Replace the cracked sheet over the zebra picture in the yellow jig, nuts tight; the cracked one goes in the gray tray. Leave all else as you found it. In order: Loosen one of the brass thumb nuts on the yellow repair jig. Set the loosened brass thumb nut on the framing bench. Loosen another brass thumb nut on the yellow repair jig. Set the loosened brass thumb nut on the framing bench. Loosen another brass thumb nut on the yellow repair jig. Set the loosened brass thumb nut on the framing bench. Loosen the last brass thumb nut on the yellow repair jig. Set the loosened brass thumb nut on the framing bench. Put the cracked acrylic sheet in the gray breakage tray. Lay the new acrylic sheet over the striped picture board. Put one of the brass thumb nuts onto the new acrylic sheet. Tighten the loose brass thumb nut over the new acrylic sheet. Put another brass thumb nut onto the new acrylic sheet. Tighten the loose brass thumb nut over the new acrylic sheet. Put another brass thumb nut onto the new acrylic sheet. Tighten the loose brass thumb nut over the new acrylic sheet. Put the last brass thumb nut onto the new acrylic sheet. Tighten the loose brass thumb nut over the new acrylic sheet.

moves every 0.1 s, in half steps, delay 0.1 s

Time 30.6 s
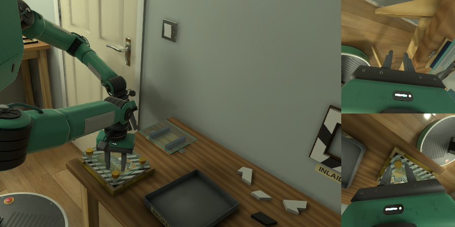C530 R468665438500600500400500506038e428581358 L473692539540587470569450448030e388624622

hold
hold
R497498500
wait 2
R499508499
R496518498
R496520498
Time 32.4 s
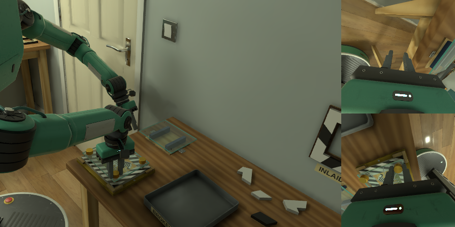C530 R468671438500600500425500434024e428583360 L473692539540587470569450448030e388624622

R499498501500386500500
R499498501500386500500
R497498500501384499500e503490503
R497498500501384499500
R497498500500386500500
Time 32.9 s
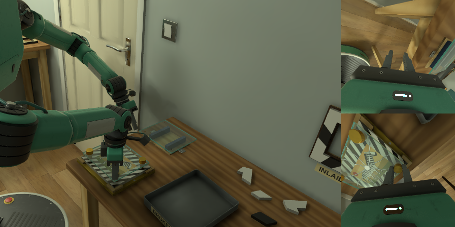C530 R468671438500600500524500403024e429580360 L473692539540587470569450448030e389624622

R499498501500386500500e505494509
R499498501501386499500
R499498501501386499500
R497498500500386497500e503492503
R497498500500384497500
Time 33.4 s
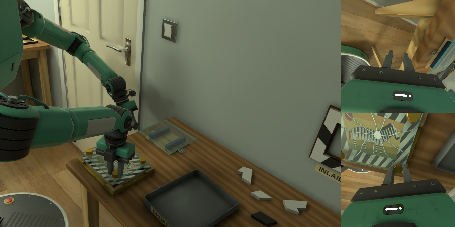C530 R468671438500600500597500475024e430578361 L473692539540587470569450448030e388624621

R497498500500384500500
R497498500500386500500e506490506
R497498500500386500500
R497498500500386500500
R497498500500386500500
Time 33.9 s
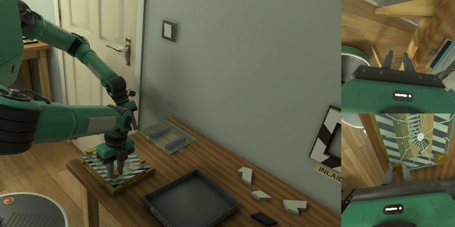C530 R468671438500600500567500574024e430575362 L473692539540587470569450448030e388625622

R497498500500386497500e504494507
R497496500500386497500
R497496500500386500500
R497496500500386500500
R497496500500394500500e504496507
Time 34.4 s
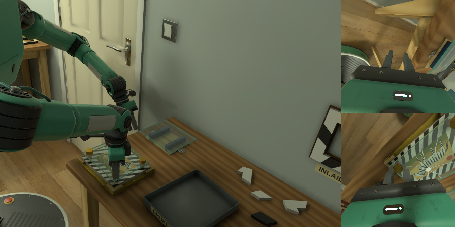C530 R468671438500600500466500594024e431574363 L473692539540587470569450448030e388625622

R497496500500434500500
hold
hold
hold
R497496500500550500512
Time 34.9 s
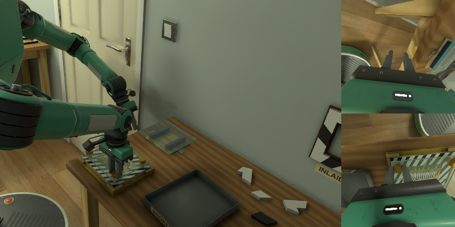C530 R468671438500600500424500565024e431573363 L473692539540587470569450448030e388625622

R497496500500600500500
R499498499500618500500e501506501
R499500499500618500500
R499500499500616500500
R499500499500616500500e501506499
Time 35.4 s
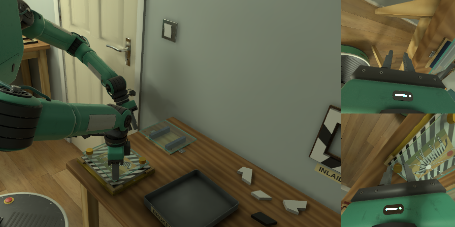C530 R468671438500600500495500600036e431574363 L473692539540587470569450448030e388624622

R499498499500616500500
R499498499500618500500
R499498499500618500500e500508500
R499498499503618500500
R497498500501618499500
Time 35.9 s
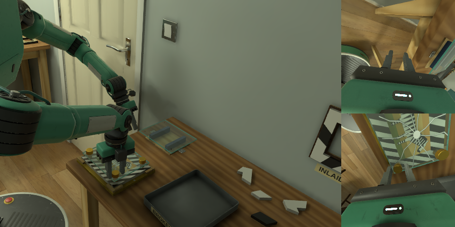C530 R468671438500600500587500549036e430576362 L473692539540587470569450448030e388624622

R496500498500616500500e500506500
R496498498500616500500
R499498499500616500500
R499498499501618501500e499510499
R499498499500618500500
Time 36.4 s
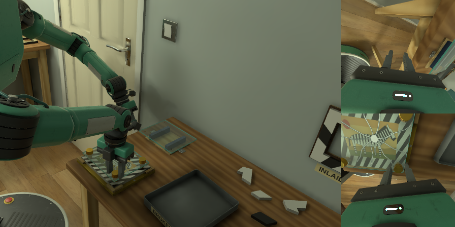C530 R468671438500600500583500444036e430578361 L473692539540587470569450448030e388624622

R499498499500618500500
R496500498500618500500e499510499
R497500497500618500500
R499498499500616500500
R499498499500616500500e499510499
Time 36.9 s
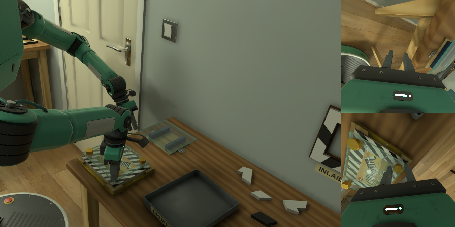C530 R468671438500600500485500401036e429581360 L473692539540587470569450448030e388624622

R497498500500618500500
R497498500500616500500
R499498499500608500500e499506499
R499500499500568500500
R497498500500524500500
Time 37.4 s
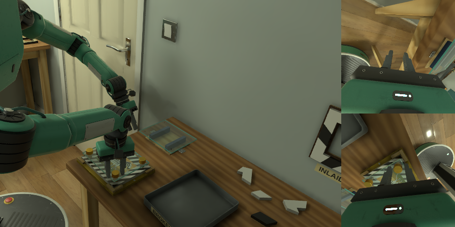C530 R468671438500600500406500467036e428583359 L473692539540587470569450448030e388624622

R497498500
hold
R499498499500490500464
R497498500500450500500
R497498500500406500500
